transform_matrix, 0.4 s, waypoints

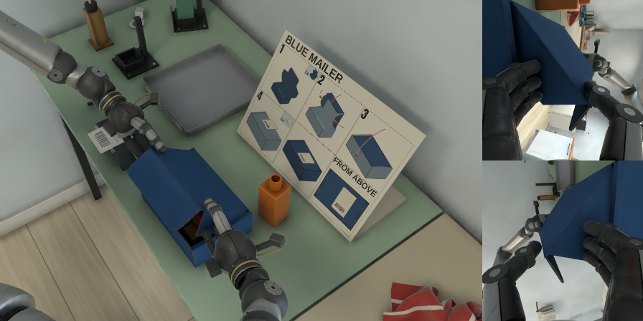R 494 -168 157, 28 92 -27, -2 -28 -96, 56, tips 0 -38 145, 23 36 147, 0 36 147, -23 36 147. L 516 50 141, 7 -96 -28, -5 -28 96, 56, tips 0 37 145, 23 -36 147, 0 -37 147, -23 -36 146. Base. Camera 179 -617 1041, 40 47 -79, 75 -66 0
right matrix: 0.961 -0.021 0.277 0.494 -0.271 -0.277 0.922 -0.168 0.057 -0.961 -0.272 0.157; gripper: 0.056; thumb: 0.000 -0.038 0.145; index: 0.023 0.036 0.147; middle: 0.000 0.036 0.147; ring: -0.023 0.036 0.147
left matrix: 0.996 -0.053 0.074 0.516 0.056 -0.283 -0.958 0.050 0.072 0.958 -0.279 0.141; gripper: 0.056; thumb: 0.000 0.037 0.145; index: 0.023 -0.036 0.147; middle: 0.000 -0.037 0.147; ring: -0.023 -0.036 0.146
base: 0.000 0.000 0.000

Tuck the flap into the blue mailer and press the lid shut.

right matrix: 0.925 -0.187 0.330 0.487 -0.376 -0.347 0.859 -0.185 -0.046 -0.919 -0.391 0.192
left matrix: 0.996 -0.055 0.075 0.515 0.056 -0.282 -0.958 0.050 0.074 0.958 -0.277 0.141; gripper: 0.054; thumb: 0.000 0.036 0.145; middle: 0.000 -0.036 0.146; ring: -0.023 -0.036 0.147
